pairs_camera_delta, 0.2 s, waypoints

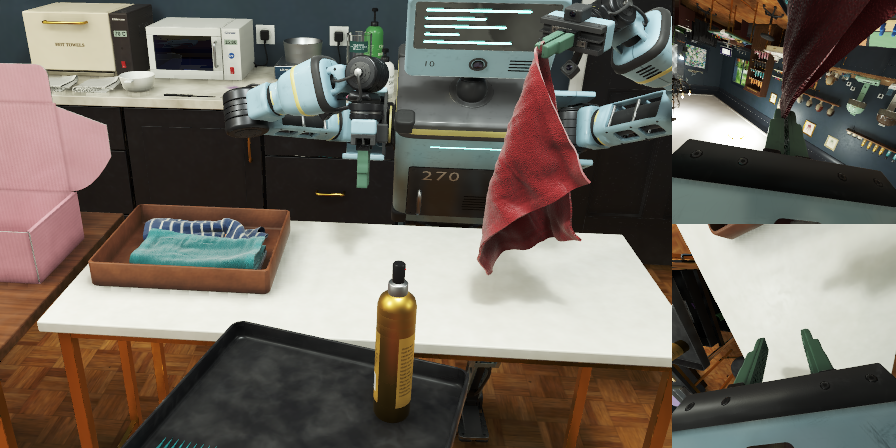R 54 -87 1320, -3 99 17, 10 -16 98, 45. L 336 -281 1064, -72 43 -55, 69 36 -62, 3. Base. Camera 1477, 1 -90 -43

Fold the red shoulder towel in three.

R: position x=+0 y=+1 z=+0 | L: position x=-9 y=-5 z=+8 rotation rx=-8.9 ry=+13.5 rz=-5.9 grip=+1 | base forward=+0 left=+0 turn_left=+0.0
